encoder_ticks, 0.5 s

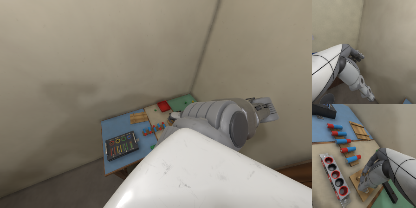R joints -44 59 -15 102 -4 -9 59, 233 -558 43, 0 0 -100, 100 -6 0, 1, tips 18 38 122, 19 63 123, 7 47 70, -11 45 62. L joints -21 79 95 122 -75 98 -105, 279 417 757, 50 -55 -67, -80 -60 -11, 104, tips 9 10 133, 25 -112 135, 6 -113 135, -11 -113 131. Torso joints 906. Base. Head -58 47. Camera 93 -67 822, 36 -57 -74, -84 -54 0
1545,2716,1881,3203,2004,1940,2720,1,18,38,122,19,63,123,7,47,70,-11,45,62,1812,2946,3124,3432,1197,3162,849,104,9,10,133,25,-112,135,6,-113,135,-11,-113,131,906,0,0,2048,1394,2588

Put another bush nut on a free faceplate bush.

1531,2729,1891,3222,2008,1935,2727,0,18,44,120,20,56,120,7,48,68,-11,47,60,1812,2946,3124,3432,1197,3162,849,104,9,10,133,25,-112,135,7,-113,135,-11,-113,131,906,0,0,2048,1394,2588
